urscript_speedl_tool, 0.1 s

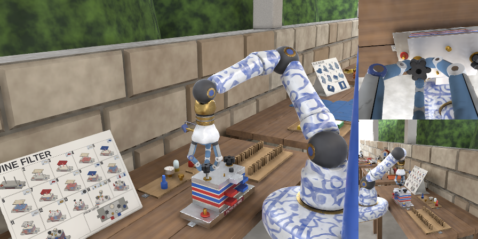R 65 462 1036, -1 100 1, 96 0 28, 26, tips 0 -21 145, 21 9 146, -15 12 143. Base. Camera 630, -1 28 96, 100 5 0

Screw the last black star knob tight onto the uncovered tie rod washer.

speedl(in_tool([0.000, 0.002, 0.030, 0.00, 0.00, -0.08]), a=5)
rq_move(234)
set_thumb([0.000, 0.000, 0.000])
set_index([0.000, 0.000, 0.000])
set_middle([0.000, 0.000, 0.000])
set_base([0.000, 0.000, 0.00])
